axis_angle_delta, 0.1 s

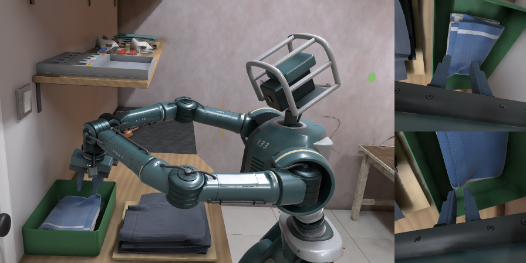R 645 -102 931, 19 0 -98, 98 1 19, 14. L 638 74 987, 20 -24 -95, 98 0 21, 33. Base. Camera 385 1101 1516, -6 -95 -31, -100 4 6

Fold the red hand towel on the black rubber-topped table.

right position: 0.5 -0.2 -3.2; rotation: 0.14 0.99 -0.04 0.7; gripper: 1.0
left position: 0.0 0.0 0.0
base: 0.0 0.0 0.0
